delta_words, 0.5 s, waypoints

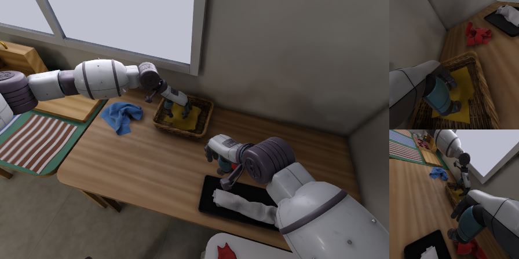R 113 585 277, 0 100 -1, -44 1 90, 31, tips 21 32 153, 30 84 155, 6 84 155. L -35 730 603, -1 100 0, -100 -1 -8, 41, tips 21 -28 153, 30 -89 155, 6 -89 154. Base. Camera 777, 6 81 58, 100 -7 0

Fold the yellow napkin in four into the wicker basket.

R right 0 tipaway 0 open 1t500500500i500499500 L right 1 down 16 away 1 cw 1 close 1t500500500i500500500m500501500 B500500500
